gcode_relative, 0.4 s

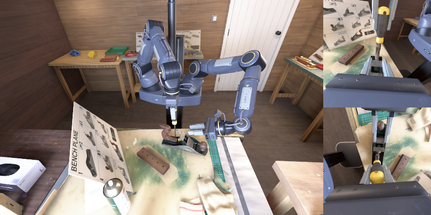R 484 106 210, 0 6 -100, 100 6 1, 32. L 498 197 136, -10 -92 -37, -99 10 0, 30. Base. Camera 1038 204 670, -77 -22 -59, -24 97 -5

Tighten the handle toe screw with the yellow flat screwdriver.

T1 G91 G1 X-0.4 Y0.0 Z-0.1 A-0.7 B2.4 C-47.5 S0.5
